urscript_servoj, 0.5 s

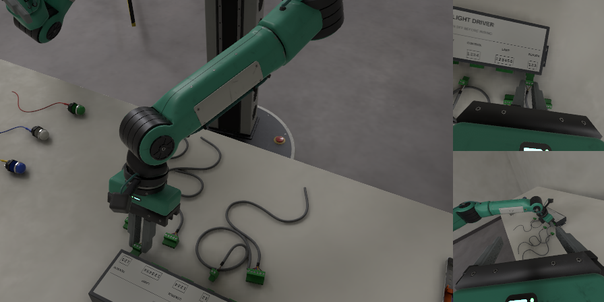R joints 40 26 -10 118 -104 77 -4, 593 -125 321, 45 84 -31, 85 -51 -15, 110. L joints 86 11 -104 46 -91 59 28, 848 112 35, 33 -6 -94, -16 -99 1, 14. Torso joints 638. Camera 1200 374 695, -66 -20 -72, -29 96 0
servoj([0.7018, 0.4495, -0.1766, 2.0664, -1.8234, 1.3422, -0.0641]) # right
rq_move(0) # right
servoj([1.5022, 0.1969, -1.8159, 0.7951, -1.5927, 1.0285, 0.4942]) # left
rq_move(223) # left
set_torso([0.638])

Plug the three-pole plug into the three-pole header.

servoj([0.7024, 0.4484, -0.1778, 2.0597, -1.8230, 1.3412, -0.0682]) # right
servoj([1.4915, 0.1831, -1.8163, 0.7635, -1.6089, 0.9887, 0.4959]) # left
rq_move(255) # left
